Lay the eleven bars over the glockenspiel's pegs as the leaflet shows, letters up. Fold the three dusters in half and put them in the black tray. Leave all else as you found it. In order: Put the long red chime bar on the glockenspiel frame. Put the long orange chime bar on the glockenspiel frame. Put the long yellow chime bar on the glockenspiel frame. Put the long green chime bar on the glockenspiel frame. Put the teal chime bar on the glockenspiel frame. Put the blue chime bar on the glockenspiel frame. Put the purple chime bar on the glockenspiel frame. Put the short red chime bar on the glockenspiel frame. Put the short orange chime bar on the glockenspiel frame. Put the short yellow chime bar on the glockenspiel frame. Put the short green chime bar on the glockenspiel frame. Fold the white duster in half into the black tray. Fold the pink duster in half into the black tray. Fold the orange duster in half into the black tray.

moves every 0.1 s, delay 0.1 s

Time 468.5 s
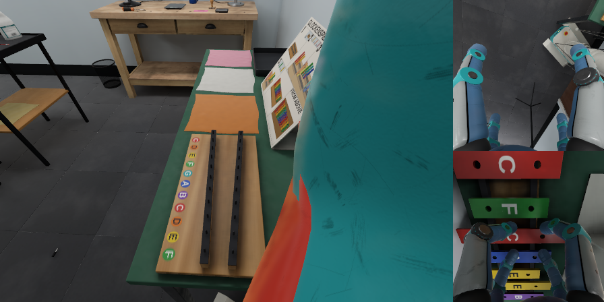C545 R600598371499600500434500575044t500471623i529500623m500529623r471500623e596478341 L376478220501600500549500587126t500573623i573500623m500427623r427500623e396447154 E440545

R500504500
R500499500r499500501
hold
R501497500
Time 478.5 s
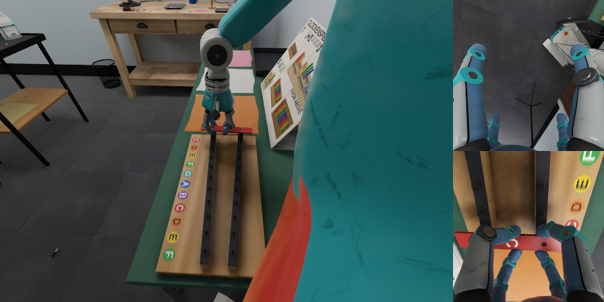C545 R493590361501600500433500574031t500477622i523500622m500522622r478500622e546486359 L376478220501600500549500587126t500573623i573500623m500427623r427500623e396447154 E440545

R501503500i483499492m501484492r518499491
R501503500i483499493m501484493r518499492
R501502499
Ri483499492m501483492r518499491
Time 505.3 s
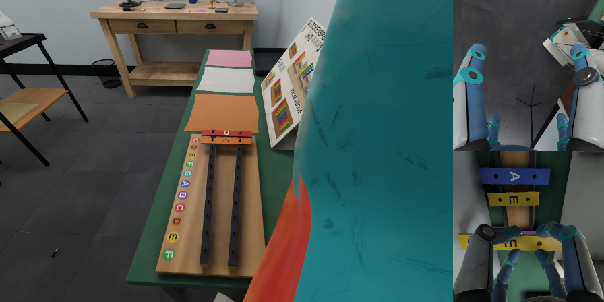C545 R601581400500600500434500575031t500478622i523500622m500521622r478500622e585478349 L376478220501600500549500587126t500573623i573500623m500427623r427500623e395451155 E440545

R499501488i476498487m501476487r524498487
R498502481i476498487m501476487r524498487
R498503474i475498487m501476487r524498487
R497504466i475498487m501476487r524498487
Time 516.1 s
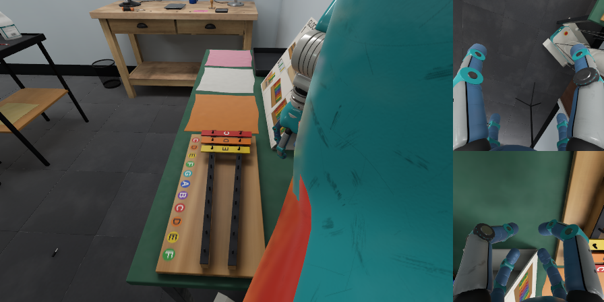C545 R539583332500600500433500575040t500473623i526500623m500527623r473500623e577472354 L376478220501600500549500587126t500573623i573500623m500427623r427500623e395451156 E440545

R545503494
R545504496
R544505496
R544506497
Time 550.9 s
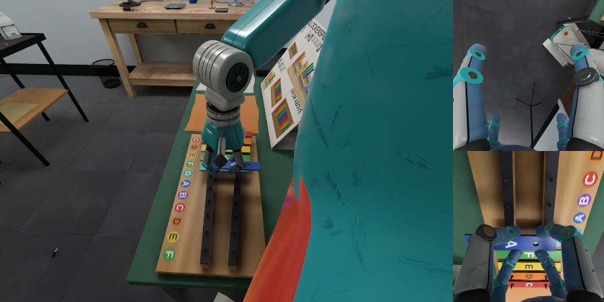C545 R494584320500600499433501574031t500478622i522500622m500522622r478500622e548496356 L376478220501600500549500587126t500573623i573500623m500427623r427500623e395451155 E440545

R488507497501500500500i475498487r525498487
R494503498i475498487r525498487
Ri475498486r525498486
Ri475498486r525498486
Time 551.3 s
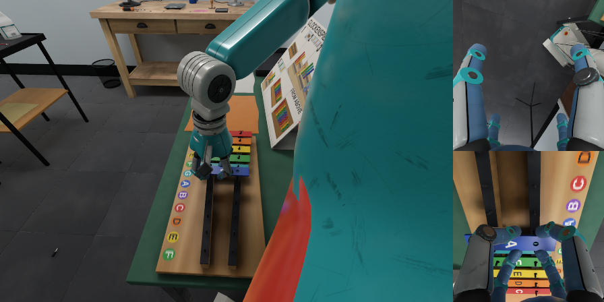C545 R491587319500600500433500574031t500478622i522500622m500522622r478500622e545499355 L376478220501600500549500587126t500573623i573500623m500427623r427500623e395451155 E440545

Ri475498486r525498486
Ri475498487r525498487
Ri475498487r525498487
R501500499i475498486r525498486
R501503499i475498486r525498486
R501504500i475498486r525498486
R501503500i475498487r525498487
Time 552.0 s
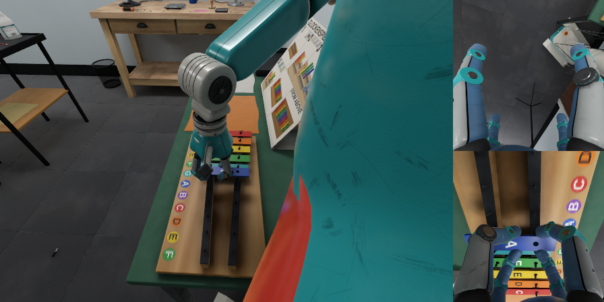C545 R491587319500600500433500574031t500478622i522500622m500522622r478500622e545499355 L376478220501600500549500587126t500573623i573500623m500427623r427500623e395451155 E440545

R501502500i475498487r525498487
R501502499i475498486r525498486
R501503499i475498486r525498486
R500504500t500517491i475498487r525498486
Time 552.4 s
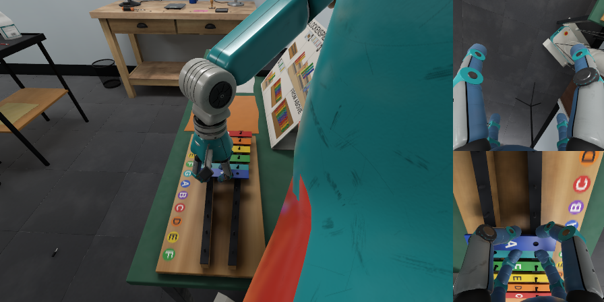C545 R491589319500600500433500574031t500478622i522500622m500522622r478500622e545500354 L376478220501600500549500587126t500573623i573500623m500427623r427500623e395451155 E440545

R500504500i475498487r525498486
R501503500i475498487r525498486
R501501499i475498487r525498487
R501500499500499500500i475498487r525498487
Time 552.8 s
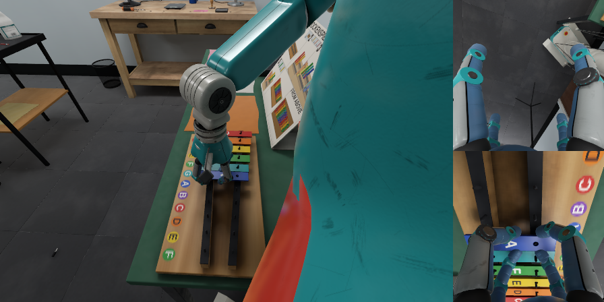C545 R491591319500600500433500574031t500478622i522500622m500522622r478500622e544502354 L376478220501600500549500587126t500573623i573500623m500427623r427500623e395451155 E440545

Ri475498487r525498487
Ri475498487r525498487
Ri475498487r525498487
Rt500511495i483498493m500484493r517498492
R500498500t500503499i496500499m500496499r504500499
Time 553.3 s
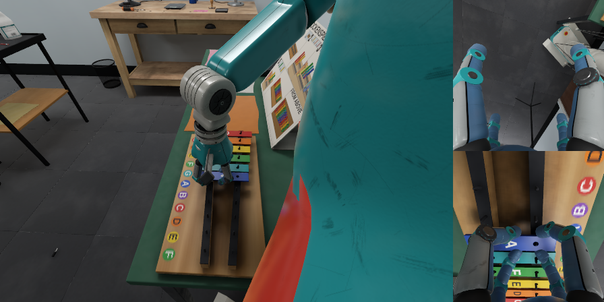C545 R491592319500600500432500574031t500478622i522500622m500522622r478500622e544502354 L376478220501600500549500587126t500573623i573500623m500427623r427500623e395451155 E440545

Rt500499500i501500500m500501500r499500500
Rt500498500i502500500m500502500r498500500
R501498500t500497500i502500500m500502500r497500500
hold
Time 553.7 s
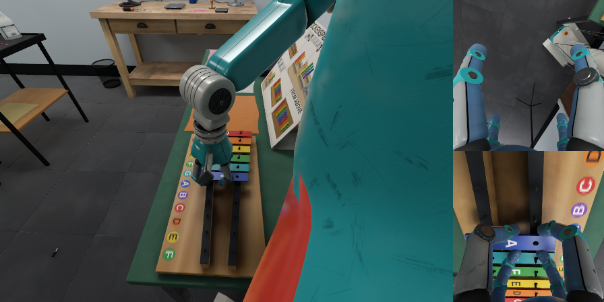C545 R491591319500600500432500574036t500475622i525500623m500525622r476500622e544502354 L376478220501600500549500587126t500573623i573500623m500427623r427500623e395451156 E440545

Ri501500499
Rt500500499m500501499
R500498500t500501500
Rt500501500
R501498499r499500500
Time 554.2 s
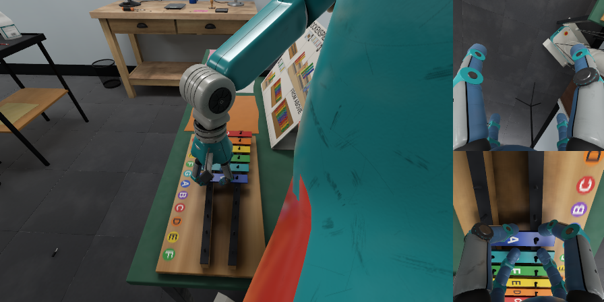C545 R491591319500600500432500574038t500474622i526500622m500526622r474500622e544502354 L376478220501600500549500587126t500573623i573500623m500427623r427500623e395451155 E440545

R501498499
Rt500499500i501500501m500501501r498500500
Rt500497500i502500501m500502501r498500500
Rt500497501i503500501m500503501r497500500
R501497500m500502501r498500501
R501491500
R503485500i499500500m500499500r501500500e502489505
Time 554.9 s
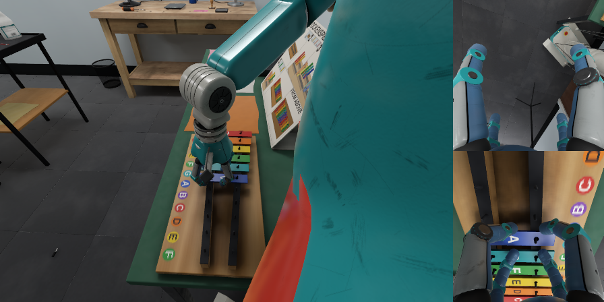C545 R491591319500600500432500574043t500472623i528500623m500528622r472500623e545501354 L376478220501600500549500587126t500573623i573500623m500427623r427500623e395451155 E440545

R510482502500501500500i500500501m500500501r501500500
R520483505
R533488507500501500500
R541493508
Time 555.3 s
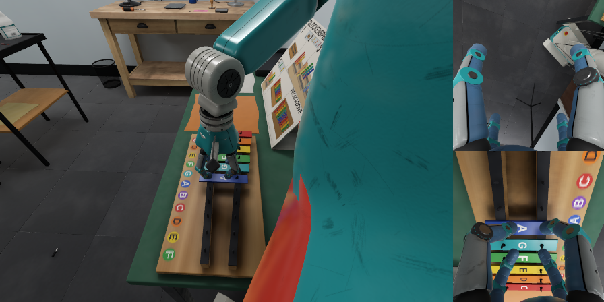C545 R495584320500600500433500574044t500471623i529500623m500529623r472500623e549496356 L376478220501600500549500587126t500573623i573500623m500427623r427500623e395451155 E440545

R545496506m500499499
R545498504
R545499503
R545499503
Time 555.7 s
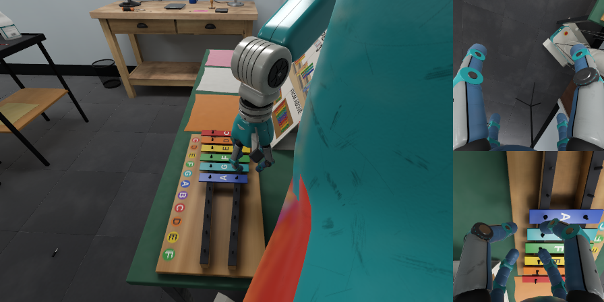C545 R513583323500600500433500575043t500471623i529500624m500528623r472500623e563487357 L376478220501600500549500587126t500573623i573500623m500427623r427500623e395451155 E440545

R546499504
R546499503
R545500503
R545501502
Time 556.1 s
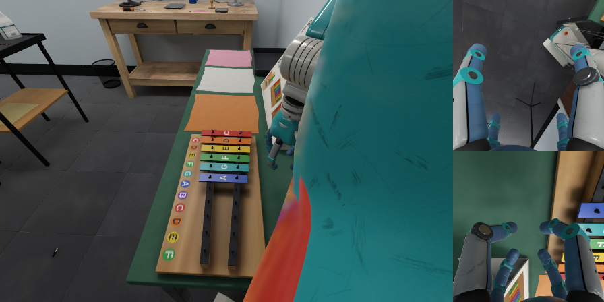C545 R533583325500600500433500575043t500471623i529500624m500528623r472500623e575477355 L376478220501600500549500587126t500573623i573500623m500427623r427500623e395451155 E440545

R545502502
R545503502
R545504503
R545505504
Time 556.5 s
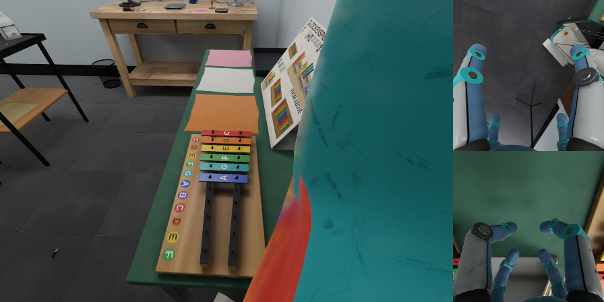C545 R555584326500600500434500575043t500471623i529500624m500528623r472500623e583467351 L376478220501600500549500587126t500573623i573500623m500427623r427500623e395451156 E440545

R544505506
R544505508
R543505511
R542504514
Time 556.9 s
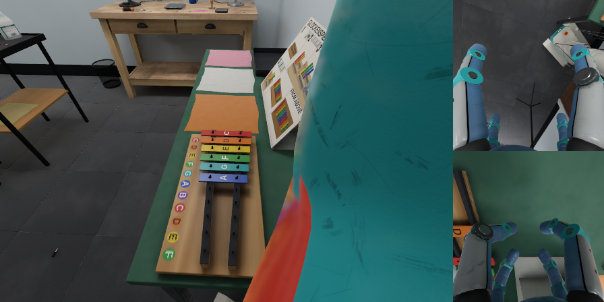C545 R572587329500600500434500575043t500471623i529500624m500528623r472500623e587464349 L376478220501600500549500587126t500573623i573500623m500427623r427500623e395451156 E440545

R541504517
R538504521
R530503529
R522500537
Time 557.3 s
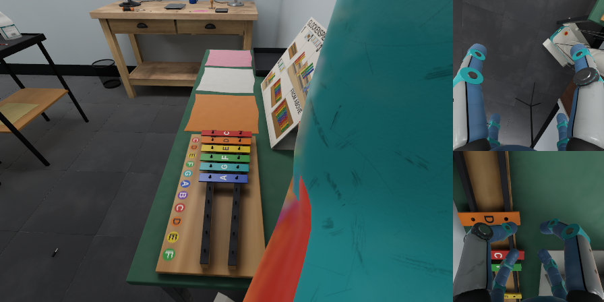C545 R591589338500600500434500575043t500471623i529500624m500528623r472500623e591463346 L376478220501600500549500587126t500573623i573500623m500427623r427500623e395451156 E440545

R513497541
R509494543
R506489543
R506483541500499500500
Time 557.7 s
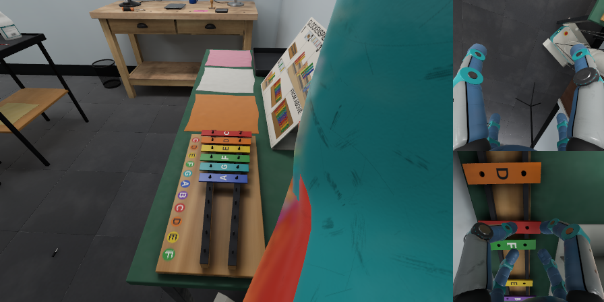C545 R597588355500600500434500575043t500471623i529500624m500528623r472500623e591462346 L376478220501600500549500587126t500573623i573500623m500427623r427500623e395451155 E440545

R504476536
R504470533500500500500
R503467530
R502466529
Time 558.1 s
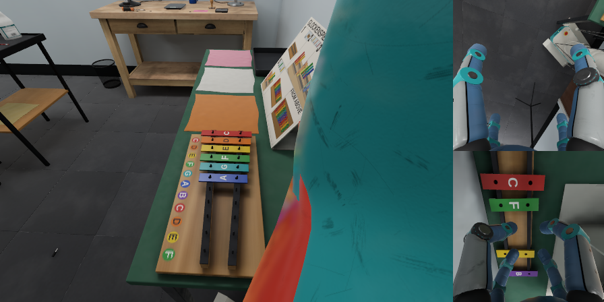C545 R598579370500600500433500575043t500471623i529500624m500528623r472500623e589457347 L376478220501600500549500587126t500573623i573500623m500427623r427500623e395451155 E440545

R502466529
R503467530
R503469534
R502474537
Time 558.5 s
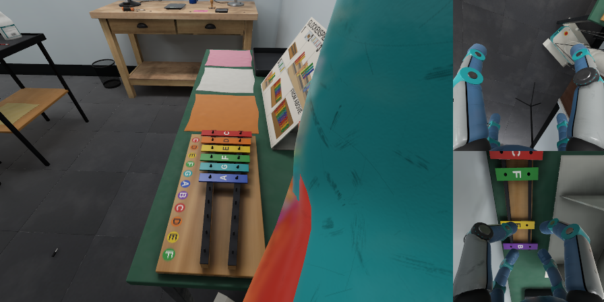C545 R599565383500600500433500575043t500471623i529500624m500528623r472500623e584449347 L376478220501600500549500587126t500573623i573500623m500427623r427500623e395451156 E440545

R503482540
R504487540e513526499
R505491536e510530499
R507494528
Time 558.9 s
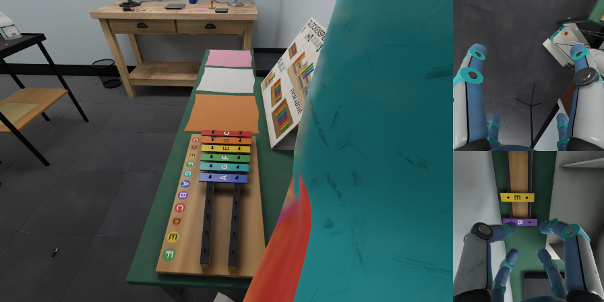C545 R600557400500600499433500574043t500471623i529500624m500528623r472500623e586455348 L376478220501600500549500587126t500573623i573500623m500427623r427500623e395451155 E440545

R501497522
R501497515
R501498507
hold
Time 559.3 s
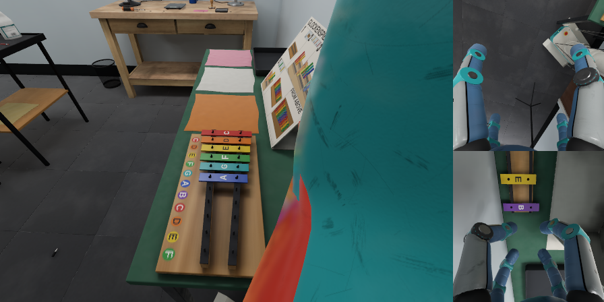C545 R602555410500600499434501575043t500471623i529500624m500528623r472500623e587466349 L376478220501600500549500587126t500573623i573500623m500427623r427500623e395451155 E440545

hold
hold
hold
R501501500 L501501500
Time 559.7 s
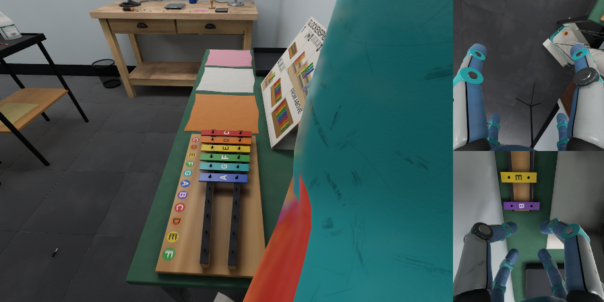C545 R602555410500600499433500575043t500471623i529500624m500528623r472500623e587466349 L376478220501600500549500587126t500573623i573500623m500427623r427500623e395451156 E440545

R501506500e500507500 L501506499e500508500
R501513499e499513500 L500513499e500515500
R500518499e499519501 L500518500e500520500
R500522500e499523501 L500522500e500523500
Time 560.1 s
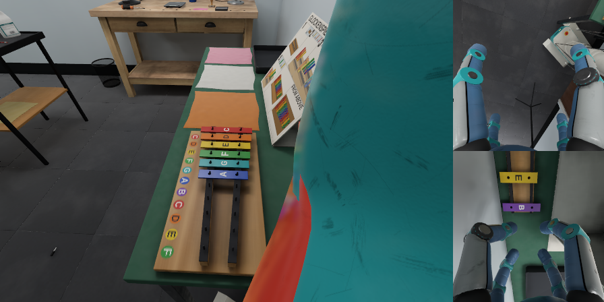C545 R602555410500600499433500575043t500471623i529500624m500528623r472500623e587465349 L376478219501600500549500587126t500573623i573500623m500427623r427500623e395450155 E440545

R500527500e499528501 L501527500e499526499
R500523500e499524501 L501523500e500522498
R501521500e499522500 L501520500e500521500
R501520500e499521500 L501519499e500522500
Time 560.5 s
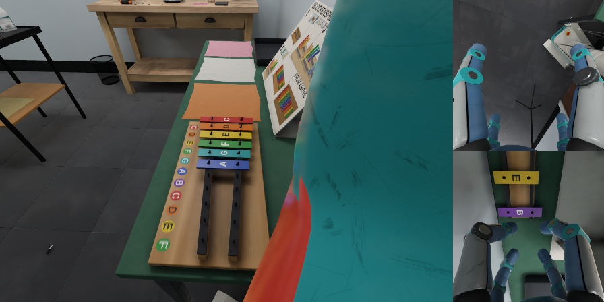C545 R602557410500600499433501575043t500471623i529500624m500528623r472500623e586466349 L376480220501600500549500587126t500573623i573500623m500427623r427500623e394451155 E440545

R500522500e499523500 L501521499e500524500
R500520500e499521500 L500520500e500523500
R501521499e500522500 L500522500e500523500
R501521500e500522500 L501521500e500522500
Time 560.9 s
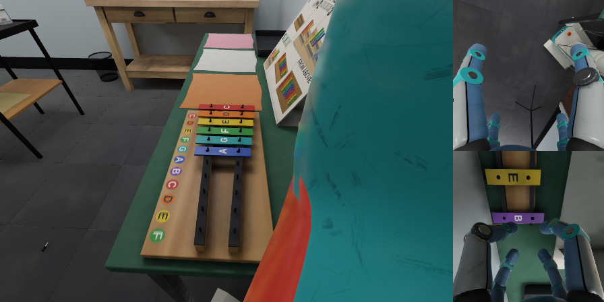C545 R602556410500600500433500575043t500471623i529500624m500528623r472500623e586467349 L376479220501600500549500587126t500573623i573500623m500427623r427500623e394452155 E440545

R501522500e499523501 L501522499e499524500
R500519500e499520501 L500519499e499521500
R500516499e499517500 L500516500e500518500
R501517499e499517500 L501516500e500519500
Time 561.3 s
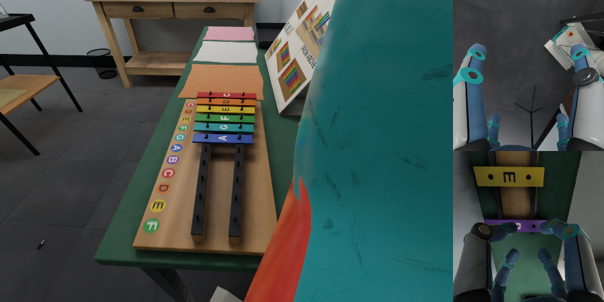C545 R602557410500600500433500575043t500471623i529500624m500528623r472500623e586467349 L376480220501600500549500587126t500573623i573500623m500427623r427500623e394452155 E440545

R501515500e499516500 L501515499e500520501
R500510500 L501509499e500513500
Le500505500
hold
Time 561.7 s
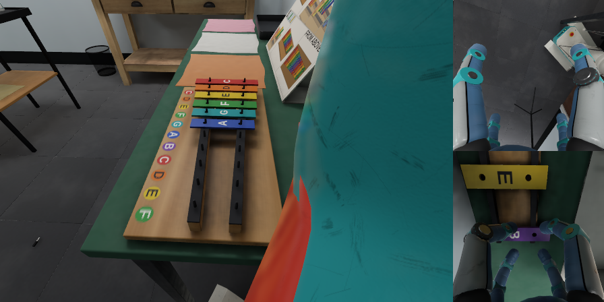C545 R602555410500600500433500575043t500471623i529500624m500528623r472500623e585465349 L376477219501600500549500587126t500573623i573500623m500427623r427500623e394451155 E440545

hold
hold
L500500500
hold
R500502500
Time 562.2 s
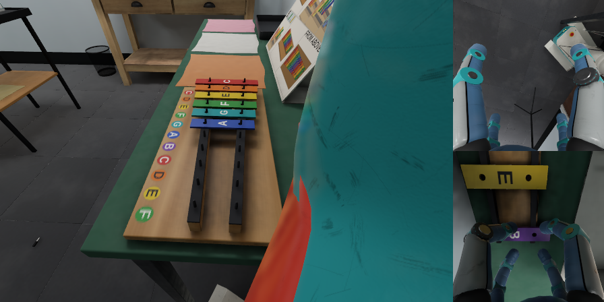C545 R602555410500600500433500575043t500471623i529500624m500528623r472500623e585465350 L376478219501600500549500587126t500573623i573500623m500427623r427500623e394451155 E440545

R500504501
R500505501500501500500
R499505501
R499505500
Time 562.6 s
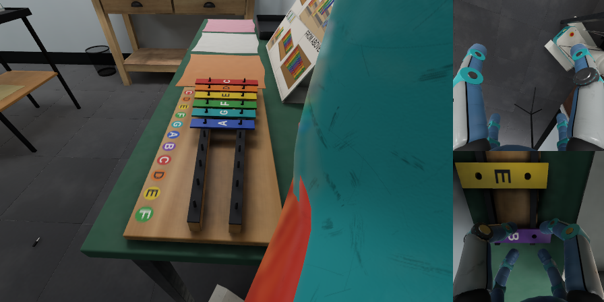C545 R602557411500600499434500575043t500471623i529500624m500528623r472500623e585467350 L376478219501600500549500587126t500573623i573500623m500427623r427500623e394451155 E440545

R501504500
R501504500
R500504500
R500504499
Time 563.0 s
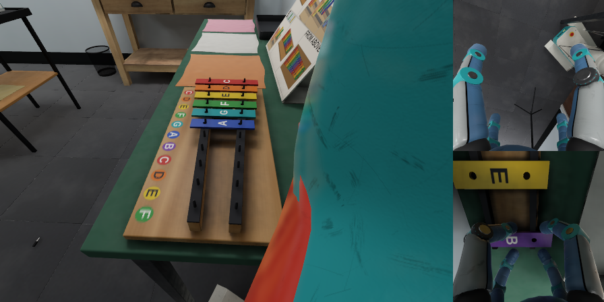C545 R601559411500600499434501575043t500471623i529500624m500528623r472500623e585470350 L376478219501600500549500587126t500573623i573500623m500427623r427500623e394451155 E440545

R500503499
R501501500
hold
hold
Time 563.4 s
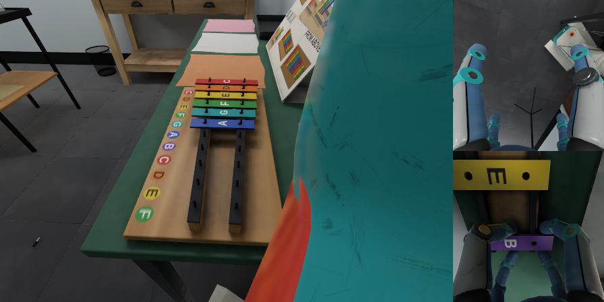C545 R602561411500600499434500575043t500471623i529500624m500528623r472500623e585471350 L376478219501600500549500587126t500573623i573500623m500427623r427500623e394451155 E440545

Rt500501500i497500499m500499500r501500500
Rt500504500i494500499m500496500r505500500
hold
Rt500504500i496500500m500496500r505500500
Rt500504499i494500498m500494498r506500498
Rt500511495i483500492m500484493r517500492
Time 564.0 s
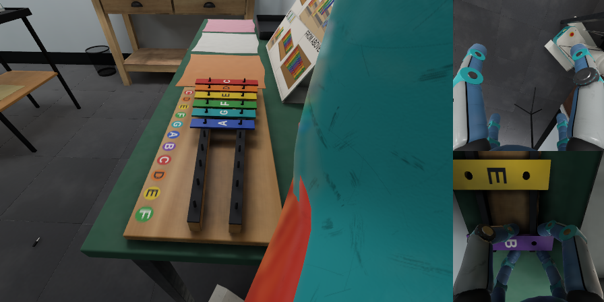C545 R602561411500600500434500575037t500475623i525500623m500525623r475500623e585471350 L376478219501600500549500587126t500573623i573500623m500427623r427500623e394451155 E440545

Rt500518491i473500485m500474486r526500485
Rt500518491i473500485m500474486r526500485
Ri475500486
Ri475500487m500476488r524500488
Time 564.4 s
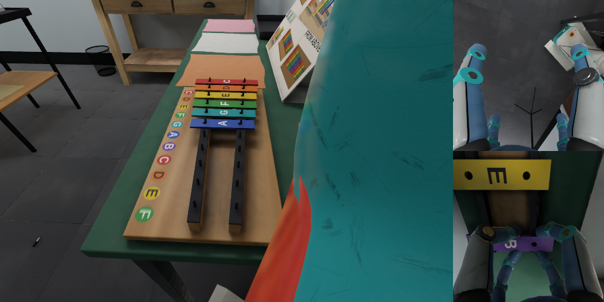C545 R602561411500600500434500575031t500478622i522500622m500522621r478500621e585471350 L376478219501600500549500587126t500573623i573500623m500427623r427500623e394451155 E440545

hold
hold
R500498499
R500495499e500495500 L501495500e500497500
R500488500e499489500 L501488500e500490500
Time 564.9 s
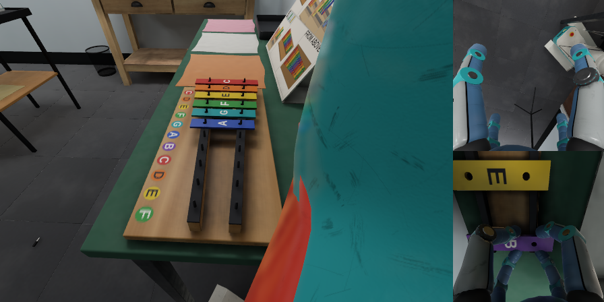C545 R601561410500600499434501575031t500478622i522500622m500522622r478500622e585471350 L376478219501600500549500587126t500573623i573500623m500427623r427500623e394451155 E440545

R500481500e499483500 L500481499e501483499
R501477499e500478500 L500477499e501479500
R501473500e501474500 L501473499e501478502
R501477500e500479500 L501478500e500481501
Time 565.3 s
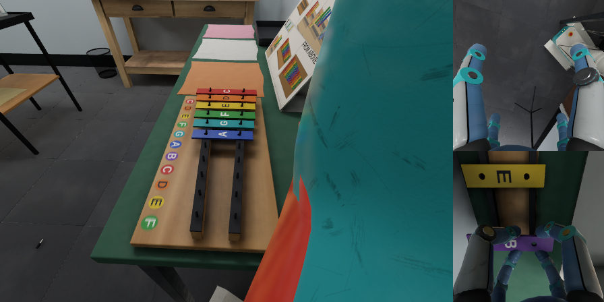C545 R601560411500600500434500575031t500478622i522500622m500522622r478500622e585471350 L376476219501600500549500587126t500573623i573500623m500427623r427500623e394452156 E440545

R500480499e500481500 L500480500e500481500
R500477499e500478500 L500477500e500479500
R500476500e500477500 L501476500e500478500
R501476500e500478500 L501477499e500478500
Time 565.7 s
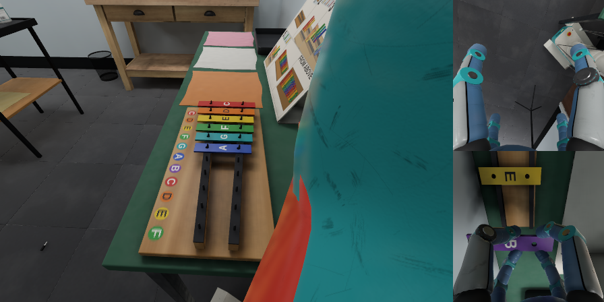C545 R601559411500600500434500575031t500478622i522500622m500522622r478500622e585470350 L376476220501600500549500587126t500573623i573500623m500427623r427500623e395451156 E440545

R500477500e500478500 L500478500e500478500
R500477500e500477500 L500477500e500478500
R500477499e500477500 L501476500e500478500
R501476499e501477500 L501476499e500478500
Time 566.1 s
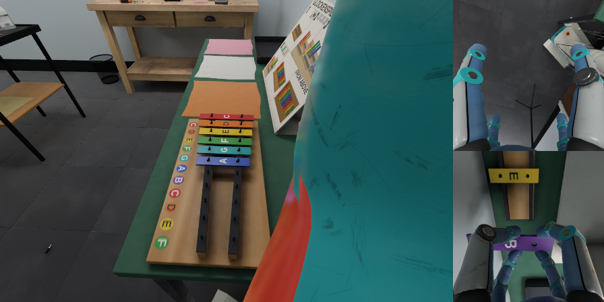C545 R601559411500600500434500575031t500478622i522500622m500522622r478500622e585471350 L376476220501600500549500587126t500573623i573500623m500427623r427500623e395452156 E440545

R501476499e500478500 L501477499e500478499
R501477499e500478500 L500478499e500478499
R500480500e500481500 L500480500e500480499
R500486500e499487500 L500485500e500484498
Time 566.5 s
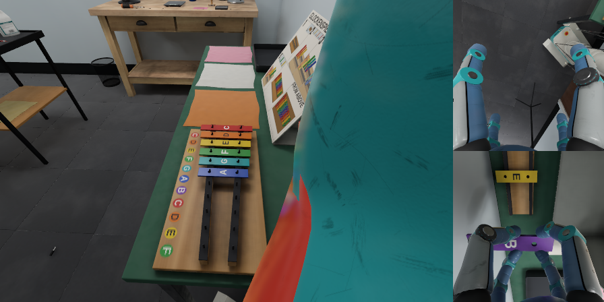C545 R601559411500600500434500575031t500478622i522500622m500522622r478500622e585471350 L376477220501600500549500587126t500573623i573500623m500427623r427500623e395452156 E440545

R500493500 L501492499e500490498
L501497499e500498499
hold
hold
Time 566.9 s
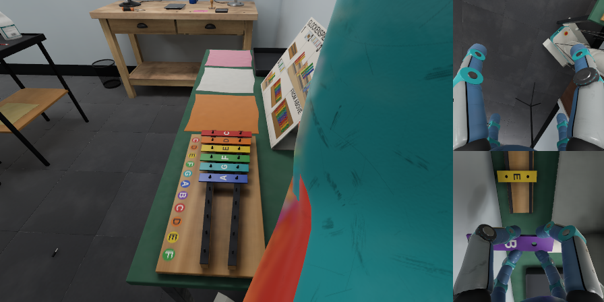C545 R601561411500600499434501575031t500478622i522500622m500522622r478500622e584471350 L376478219501600500549500587126t500573623i573500623m500427623r427500623e395452156 E440545

hold
R501498498
R500500494
R499503489
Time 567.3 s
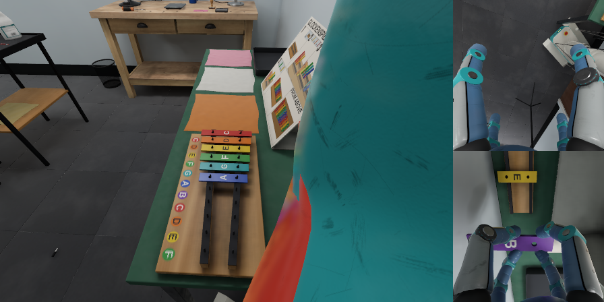C545 R601561410500600500434500575031t500478622i522500622m500522622r478500622e585471350 L376478219501600500549500587126t500573623i573500623m500427623r427500623e395452156 E440545

R499508482
R498511476
R497514468
R497516463
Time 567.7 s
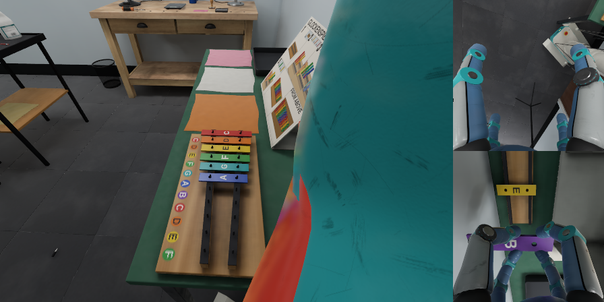C545 R600565402500600500434500575031t500478622i522500622m500522622r478500622e586465349 L376478220501600500549500587126t500573623i573500623m500427623r427500623e395452156 E440545

R497518461500499500500
R496519462
R497519462
R497519463
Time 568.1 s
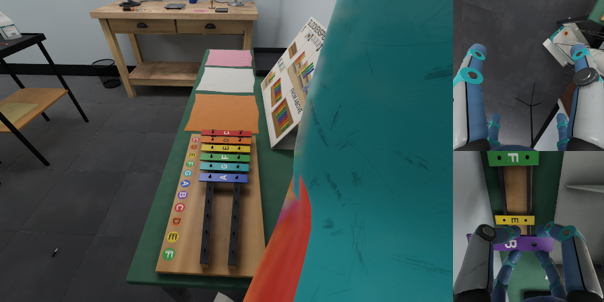C545 R599574385500600500433500575031t500478622i522500622m500522622r478500622e587459348 L376478220501600500549500587126t500573623i573500623m500427623r427500623e395452156 E440545

R498521463
R498522463
R498521463
R497519462
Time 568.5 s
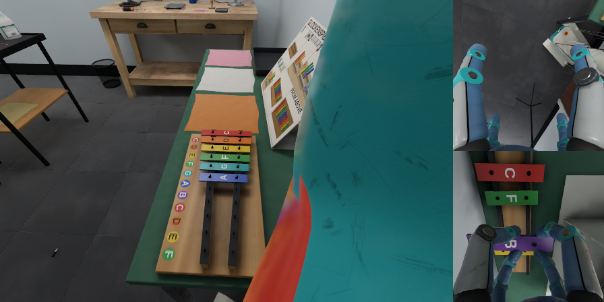C545 R597583369500600500433500575031t500478622i522500622m500522622r478500622e589460347 L376478220501600500549500587126t500573623i573500623m500427623r427500623e395452156 E440545

R496513460
R494507459
R493502458
R491500458
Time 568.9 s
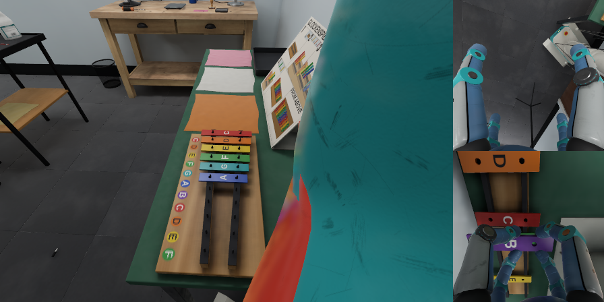C545 R595589349500600500433500575031t500478622i522500622m500522622r478500622e591462346 L376478219501600500549500587126t500573623i573500623m500427623r427500623e395452156 E440545

R486498461
R480496465
R472494472
R465494478
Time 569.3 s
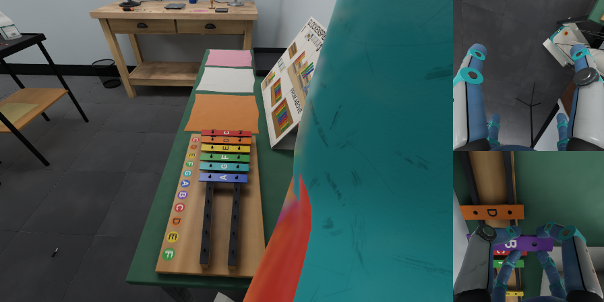C545 R588588336500600500433500575031t500478622i522500622m500522622r478500622e590462346 L376478220501600500549500587126t500573623i573500623m500427623r427500623e395452156 E440545

R462493482
R461493484
R460494486
R460494488
